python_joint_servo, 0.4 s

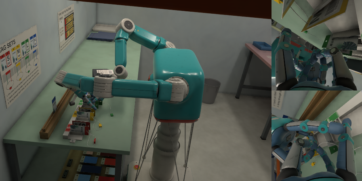R joints 125 19 -112 110 -138 51 139, 471 87 83, 68 37 -63, -68 -1 -73, 0, tips 0 -5 111, 84 0 118, 0 6 111, -75 0 121. L joints 95 33 -93 56 -30 100 46, 457 97 87, -70 -33 -64, 68 -1 -74, 0, tips 0 7 111, 83 0 118, 0 -6 111, -83 0 118. Torso joints 315. Base. Camera 227 1302 788, 0 -89 -46, -100 -5 8
right.servo_j([2.187, 0.330, -1.960, 1.917, -2.412, 0.887, 2.432])
right.gripper.move(0.000)
right.move_thumb(0.000, -0.005, 0.111)
right.move_index(0.084, 0.000, 0.118)
right.move_middle(0.000, 0.006, 0.111)
right.move_ring(-0.075, 0.000, 0.121)
left.servo_j([1.656, 0.581, -1.616, 0.977, -0.531, 1.746, 0.805])
left.gripper.move(0.000)
left.move_thumb(0.000, 0.007, 0.111)
left.move_index(0.083, 0.000, 0.118)
left.move_middle(0.000, -0.006, 0.111)
left.move_ring(-0.083, 0.000, 0.118)
torso.move(0.315)
base.move(0.000, 0.000, 0.000)

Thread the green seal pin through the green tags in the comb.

right.servo_j([2.187, 0.329, -1.960, 1.915, -2.410, 0.887, 2.431])
right.move_thumb(0.000, 0.002, 0.106)
right.move_index(0.085, 0.000, 0.118)
right.move_middle(0.000, -0.004, 0.104)
right.move_ring(-0.076, 0.000, 0.121)
left.servo_j([1.656, 0.581, -1.616, 0.980, -0.530, 1.743, 0.805])
left.gripper.move(0.015)
left.move_thumb(0.000, 0.015, 0.111)
left.move_index(0.093, 0.000, 0.111)
left.move_middle(0.000, -0.012, 0.111)
left.move_ring(-0.093, 0.000, 0.111)
